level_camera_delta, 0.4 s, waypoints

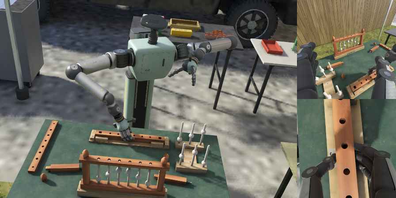R 4 1377 1529, 48 88 -4, -6 -1 -100, 32, tips 0 -27 144, 23 22 147, 0 23 147, -23 23 147. L 281 933 1571, -47 24 -85, -85 12 50, 126, tips 0 76 145, 23 -74 147, 0 -74 147, -23 -74 147. Base. Camera 2199, 5 57 82, 100 -9 0

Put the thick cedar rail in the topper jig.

R500500500500500500514t500491501i500509500m500509500r500509500 L500500499
